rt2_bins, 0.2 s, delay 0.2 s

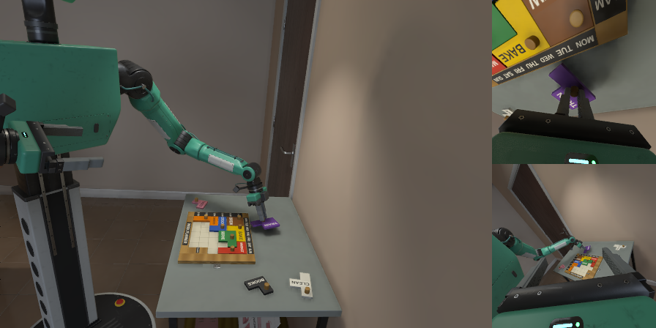R 411 -87 519, 11 98 -18, 94 -16 -30, 110. L 452 605 59, 37 4 -93, -12 99 -1, 15. Base. Camera 1020 -366 727, -54 77 -36, 80 60 7

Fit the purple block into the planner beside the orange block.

0 128 128 128 128 128 128 0 113 113 129 128 128 152 255 128 128 128
